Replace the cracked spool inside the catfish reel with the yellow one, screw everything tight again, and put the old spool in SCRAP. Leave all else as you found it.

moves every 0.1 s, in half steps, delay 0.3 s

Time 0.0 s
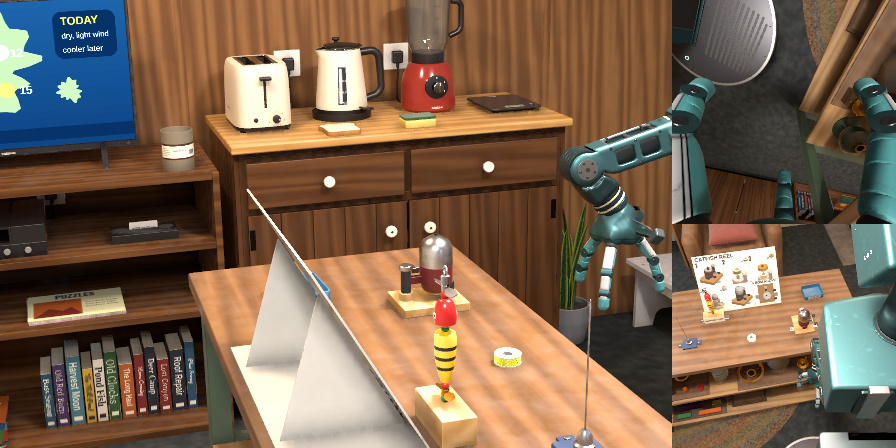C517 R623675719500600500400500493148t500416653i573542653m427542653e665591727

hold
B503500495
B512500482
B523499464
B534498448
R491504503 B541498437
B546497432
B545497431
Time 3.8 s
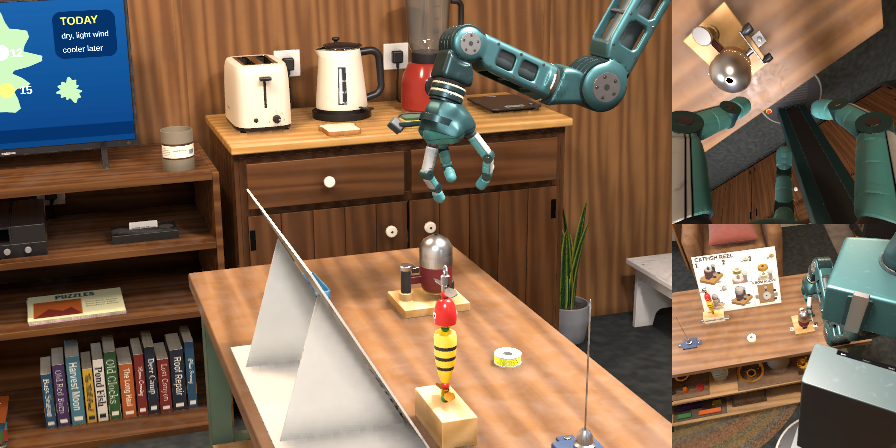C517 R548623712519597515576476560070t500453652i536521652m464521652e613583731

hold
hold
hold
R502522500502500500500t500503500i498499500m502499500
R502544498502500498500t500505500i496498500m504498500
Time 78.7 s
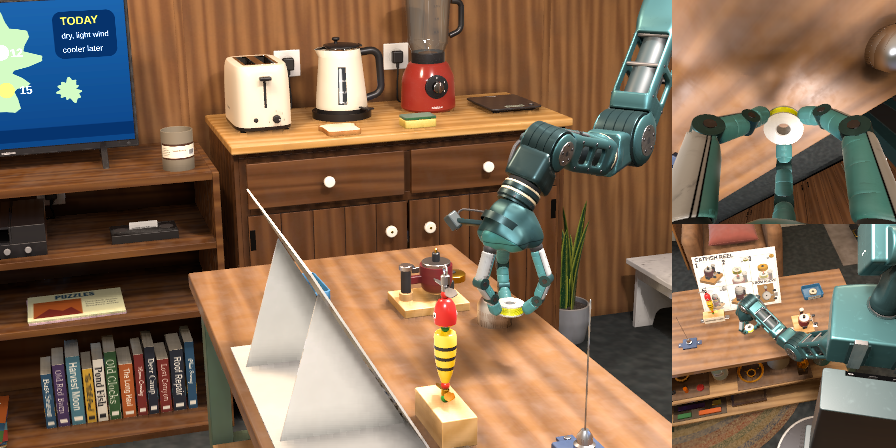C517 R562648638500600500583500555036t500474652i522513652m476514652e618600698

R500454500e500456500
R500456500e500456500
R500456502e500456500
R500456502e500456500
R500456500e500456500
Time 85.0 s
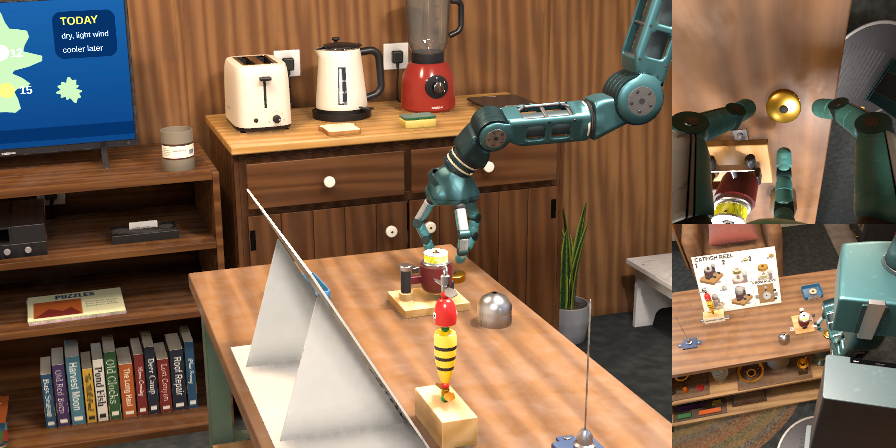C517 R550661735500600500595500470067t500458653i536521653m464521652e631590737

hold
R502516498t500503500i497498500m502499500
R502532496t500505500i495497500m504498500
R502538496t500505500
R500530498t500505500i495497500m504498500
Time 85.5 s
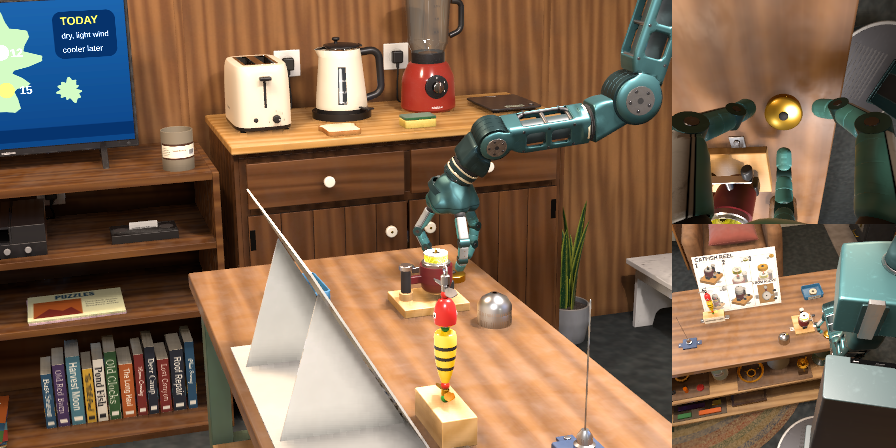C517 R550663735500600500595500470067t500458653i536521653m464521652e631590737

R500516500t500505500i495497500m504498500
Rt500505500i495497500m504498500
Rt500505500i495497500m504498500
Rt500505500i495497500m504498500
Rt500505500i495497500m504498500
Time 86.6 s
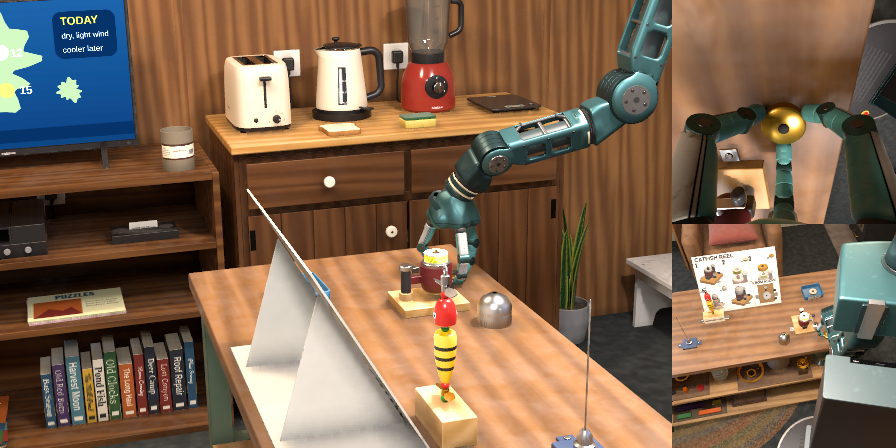C517 R551670734500600501595500470045t500469653i526515653m473516653e629590736

hold
R500478500
R498452498498498500500
R498422494498496500500
R497402488500494500500
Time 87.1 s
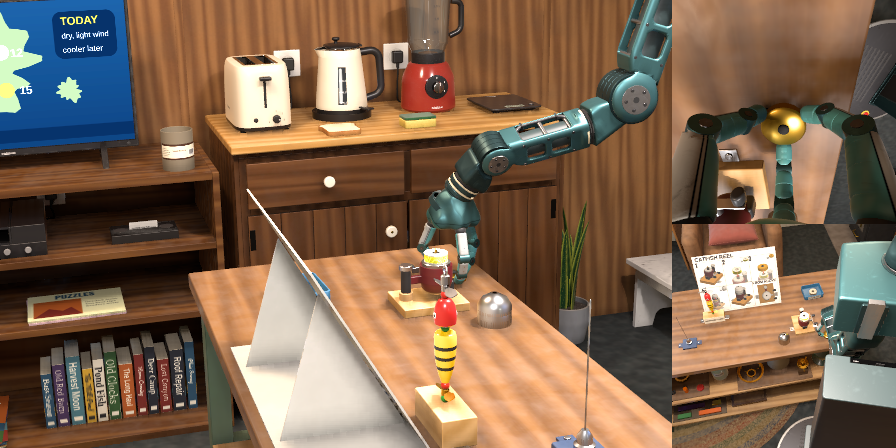C517 R551670734500600501595500470042t500471652i525514652m473515652e629590736

R492392471500488500500
R485398453500480498500
R474424426500470498500
R465454404500464498500
R464484396500462498500
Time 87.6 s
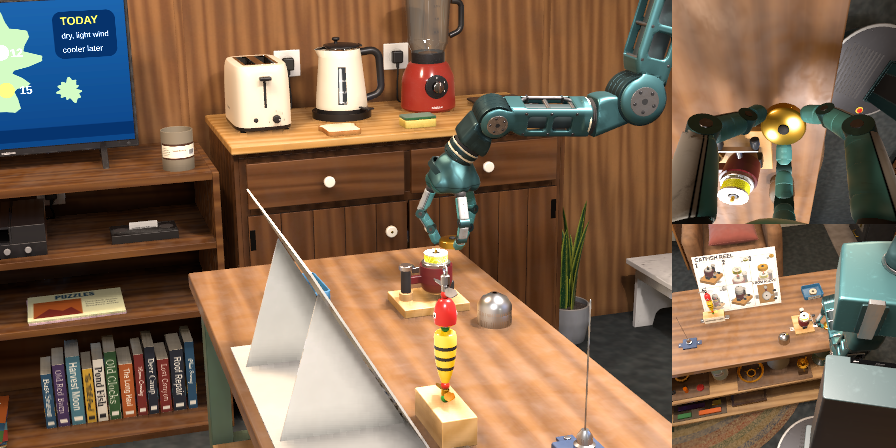C517 R550650731499600500597501475042t500471652i525514652m473515652e632591736

R465500402500464500500
R474514426500472500500
R485520455498482500500
R493514480
R498506494498498502500
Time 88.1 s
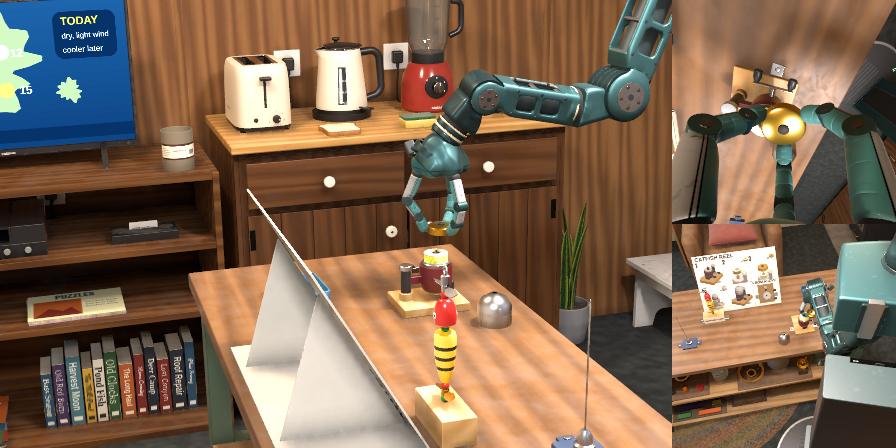C517 R542640709500600501600500504042t500471652i525514652m473515652e622587730

R500500500
hold
R500502500t500510496i487492495m511493496
R500512502t500511496i486491494m512492495
R500520502i486491494m513492495
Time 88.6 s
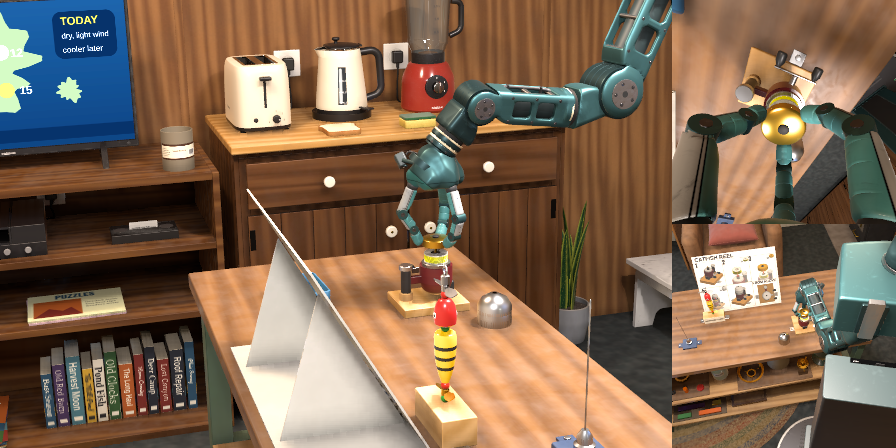C517 R540643703500600500599500513042t500471652i525514652m473515652e619585727

R500520502t500511496i486491494
R500518500500504500500i486491494
R500510500500526500500i486491494
R502504500500554500500
R502500500500582500500
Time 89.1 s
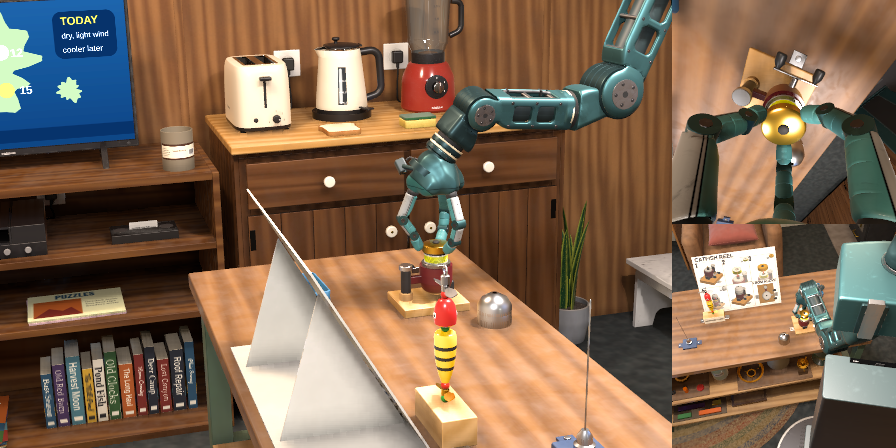C517 R540646703500600500599500513042t500471652i524514652m473515652e619585727

R502500500500600500500
R502500500500610500500
R500500500500612500500
R500500500500610500500
R500500500502606498500
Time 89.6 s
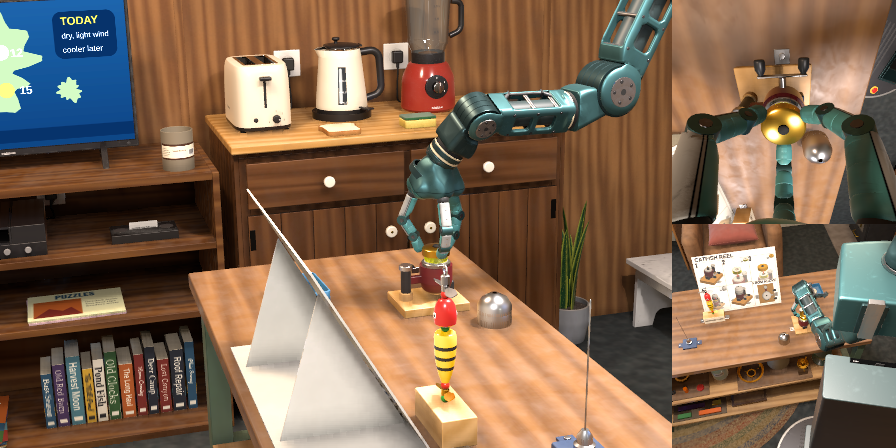C517 R540647703500600500592500461042t500471652i524514652m473515652e616583723

R500500500502588498500
R500498500500566500500
R500498502500536500500
hold
hold
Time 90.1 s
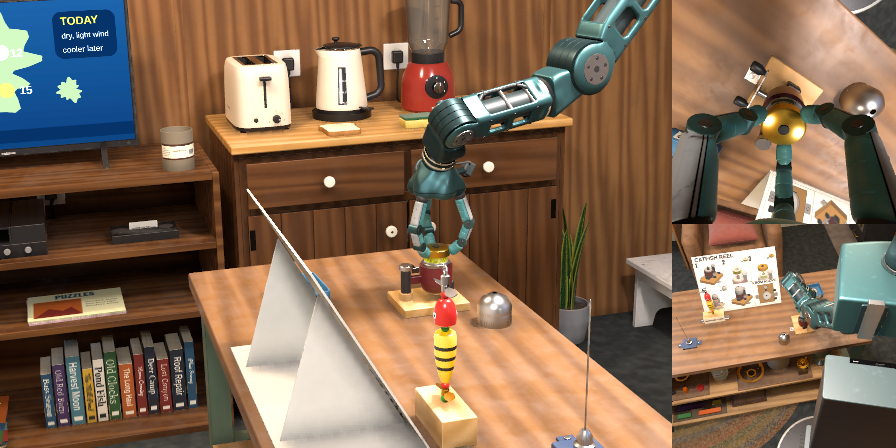C517 R540647703500600500524500403042t500471652i524514652m473515652e601571714

hold
Rt500506498i493495497m507496498
R500500502t500501500i499500500m501500500
Rt500499500i501500500m499500500
R500500500498498500500t500498500i501501500m499501500
R500500500498496500500t500498500i501501500m498501500
R500500500498488500500t500497500i502501500m498501500
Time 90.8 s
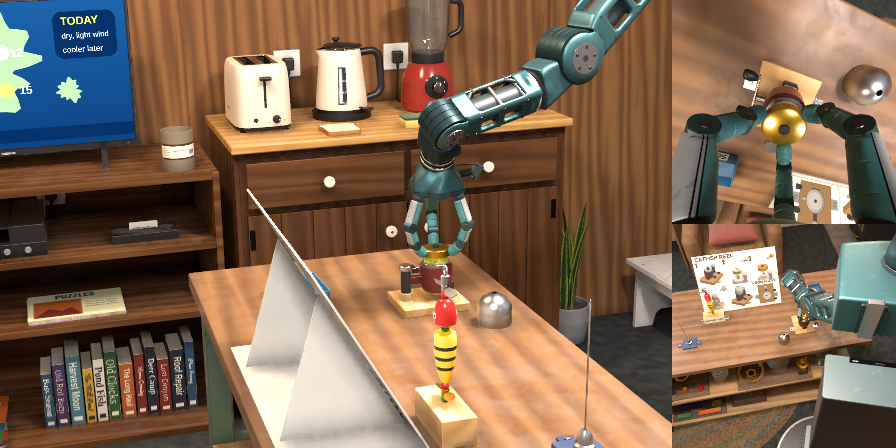C517 R540647703500600500508500400044t500470652i526515653m472516652e597567712

R500502502498466500500t500493500i507504500m495503500
R498502500494442500500
R500502500492418496500m498501500
R500500500490402495500
R498500502490396493500
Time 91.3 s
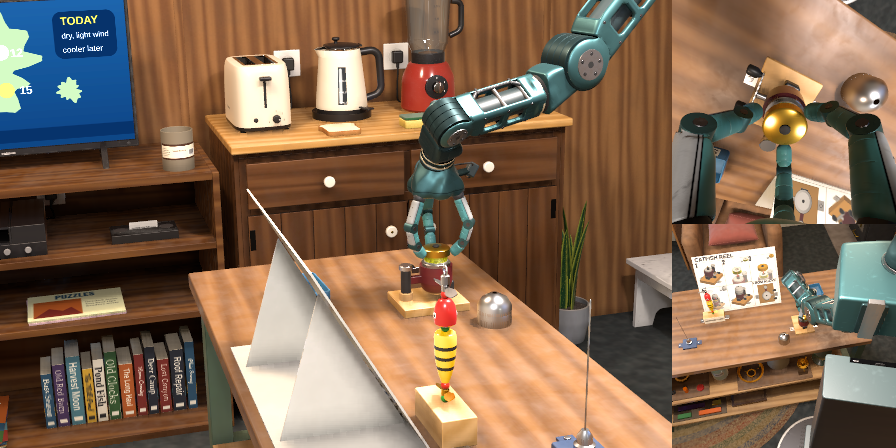C517 R540647703501600499524499403055t500464652i530517653m468518652e600570714

R498502502492394492500
R496502500495394490500
R498502500497398490500
R496500500496414492500
R498500500498436496500
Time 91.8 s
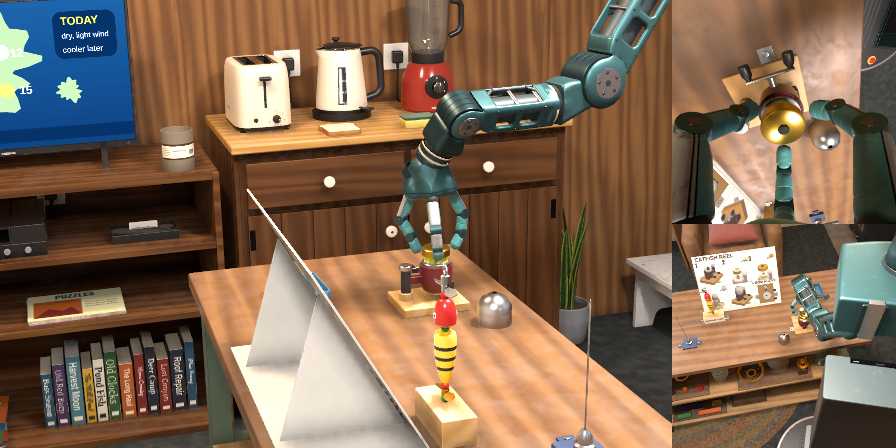C517 R540648703511599496590488457060t500462652i534519653m467519652e610579722

R500500500500464498500
hold
hold
hold
Rt500505500i495497500m504498500
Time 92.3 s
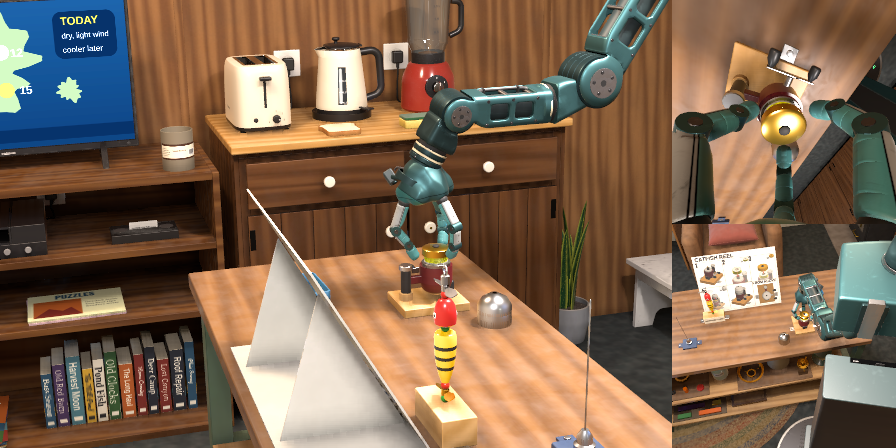C517 R540648703517599503598483513060t500462652i534519653m467519652e609580725

hold
Rt500505500i495497500m504498500
R500500500t500505500i495497500m504498500
Rt500505500i495497500m504498500
Rt500499500i495497500m504498500
Rt500501500i499499500m501500500
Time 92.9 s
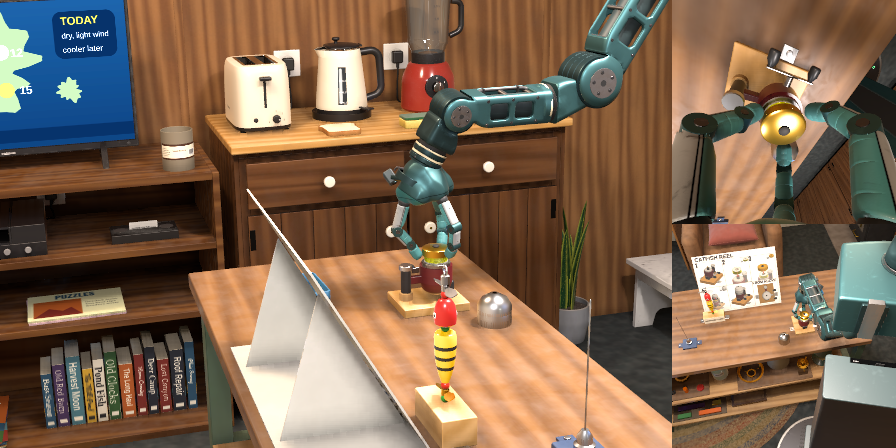C517 R540648703517599503598483513050t500467652i529517653m471517652e609580725

Rt500506498i494496497m505497498
Rt500510497i488493495m511494496
R500500500500506500500t500512496i485491493m515492494
R500500500498528500500
R500500502498556500500i486492494
R502500502500586498500
R502500502502606498500
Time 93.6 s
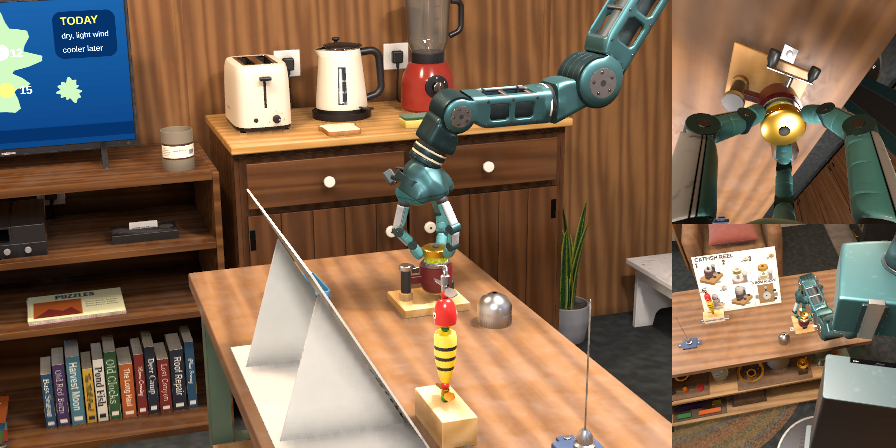C517 R539648703517599502598483511043t500470652i525514652m474515652e609580725

R502500502502616498500
R502500502500618500500
R502500502500618500500
R502500500500618500500
R502500500500618500500
